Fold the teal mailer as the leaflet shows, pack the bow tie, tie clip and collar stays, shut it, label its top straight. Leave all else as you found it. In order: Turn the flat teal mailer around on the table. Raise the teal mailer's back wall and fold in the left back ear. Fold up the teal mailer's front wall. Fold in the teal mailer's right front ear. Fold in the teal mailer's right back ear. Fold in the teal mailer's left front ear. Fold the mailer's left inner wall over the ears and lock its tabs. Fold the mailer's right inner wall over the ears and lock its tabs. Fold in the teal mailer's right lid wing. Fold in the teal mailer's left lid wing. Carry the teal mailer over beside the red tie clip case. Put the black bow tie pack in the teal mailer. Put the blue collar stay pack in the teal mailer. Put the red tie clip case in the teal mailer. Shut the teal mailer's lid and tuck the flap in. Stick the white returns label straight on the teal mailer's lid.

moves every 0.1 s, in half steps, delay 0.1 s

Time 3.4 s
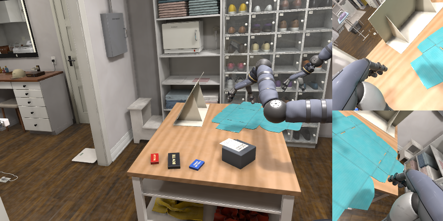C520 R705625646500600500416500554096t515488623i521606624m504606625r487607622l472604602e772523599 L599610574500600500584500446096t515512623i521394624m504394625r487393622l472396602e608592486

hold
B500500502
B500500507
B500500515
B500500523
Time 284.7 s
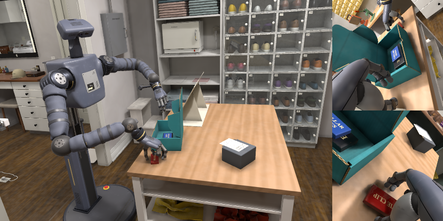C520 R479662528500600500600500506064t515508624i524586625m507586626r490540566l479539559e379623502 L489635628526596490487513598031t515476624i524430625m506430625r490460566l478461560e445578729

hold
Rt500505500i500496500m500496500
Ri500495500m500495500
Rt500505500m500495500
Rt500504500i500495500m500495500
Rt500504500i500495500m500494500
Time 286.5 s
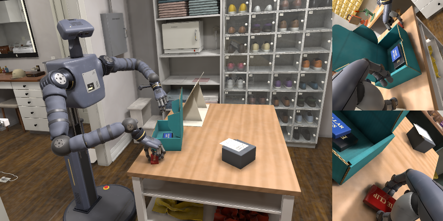C520 R479662527500600500600500506036t515519624i524570625m507570625r491540564l479539558e379623502 L489635628526596490487513598031t515476624i524430625m506430625r490460566l478461560e445578729

hold
Rt500512498i499494499r500500497l500500498
Rm500493498l500500498
Rr499500497l500500498
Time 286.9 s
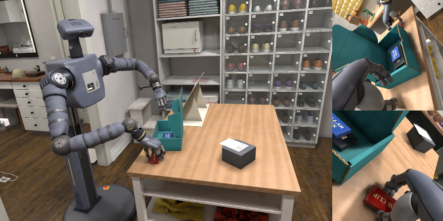C520 R479662527500600500600500506035t515519624i524570625m506569626r491540560l479540554e379623502 L489635628526596490487513598031t515476624i524430625m506430625r490460566l478461560e445578729

hold
Rr500501498l500501498
R500498500
R500490500
R500478500r499501499l500501499
R500458500
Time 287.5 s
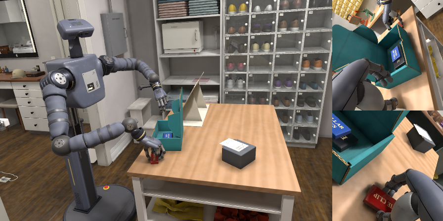C520 R479661528500600500600500506035t515519624i524570625m506569626r491541557l479541551e379623502 L489635628526596490487513598031t515476624i524430625m506430625r490460566l478461560e445578729

R498442502
R493434510502498500500r500502499
R488432525502496500500
R480440551500492500500
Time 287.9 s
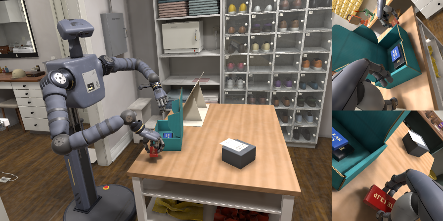C520 R478650528500600500600500507035t515519624i524570625m506569626r490542556l478542551e381621499 L489635628526596490487513598031t515476624i524430625m506430625r490460566l478461560e445578729

R472450572500490500500
R479462585500490502500
R493472586500492502500
R516482585
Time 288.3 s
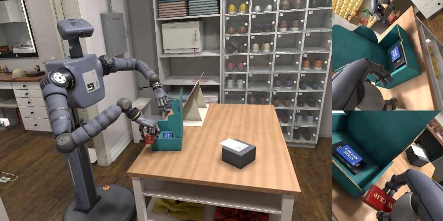C520 R474639542500600500599500513035t515519624i524570625m506569626r490543556l478542551e385620501 L489635628526596490487513598031t515476624i524430625m506430625r490460566l478461560e445578729

R534492585
R548498582
R552500582
R554500582500502500500
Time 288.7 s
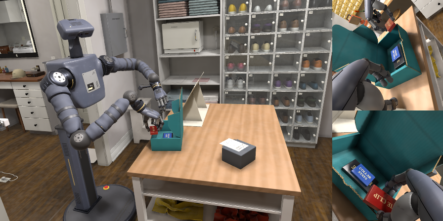C520 R480636561500600500599500515035t515519624i524570625m506569626r490543556l478542551e399622512 L489635628526596491487513598031t515476624i524430625m506430625r490460566l478461560e445578729

R552504576500504498500
R544520556500508498500
R533538535500514500500
R523552514500518500500
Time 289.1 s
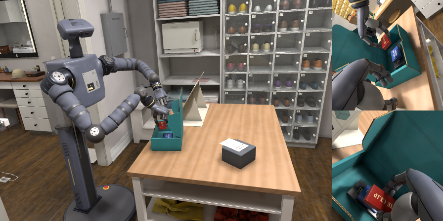C520 R491638576500600500599500511035t515519624i524570625m506569626r490543556l478542551e411622525 L489635628526596490487513598031t515476624i524430625m506430625r490460566l478461560e445578729

R516556501500518498500
R510550497500514498500e489512507
R506536498500508498500
R502524498
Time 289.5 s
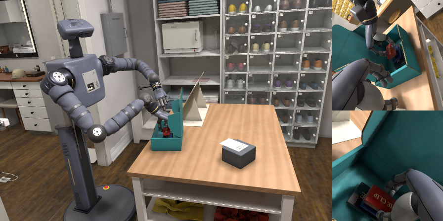C520 R495649578500600500600500499035t515519624i524570625m506569626r490543556l478542551e410625530 L489635628526596490487513598031t515476624i524430625m506430625r490460566l478461560e445578729

R500516500
hold
R500502500
hold
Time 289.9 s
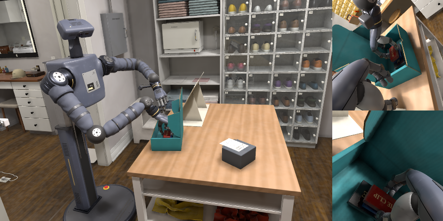C520 R496653578500600500600500498035t515519624i524570625m506569626r490543556l478542551e409626531 L489635628526596490487513598031t515476624i524430625m506430625r490460566l478461560e445578729

hold
Rt500509499i500496499m500494498
Rt500503500i500499500m500498500
Rt500499500i500501500m500501500
Rt500498500i500503500m500502500
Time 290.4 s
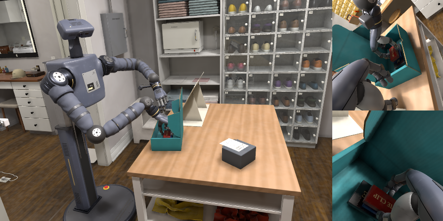C520 R496653578500600500600500498037t515518624i524570625m507569626r490543556l478542551e409626531 L489635628526596490487513598031t515476624i524430625m506430625r490460566l478461560e445578729

Rt500497500i500504500m500504500
Rt500496500i500504500m500504500
Ri500506500m500508500r500498504l500498504
Rt501500500m500506500l500499503
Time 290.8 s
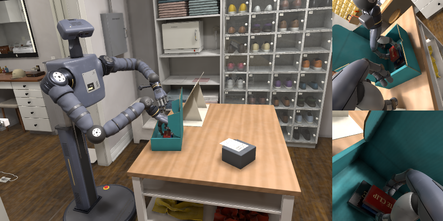C520 R496653578500600500600500498045t515514624i524574625m507574626r490543556l478542551e409626531 L489635628526596490487513598031t515476624i524430625m506430625r490460566l478461560e445578729

Rt500501500m500504499r500498507l501498506
Rr500500504
Rt500501500r500500504l500500503
Rr500500502l500500502
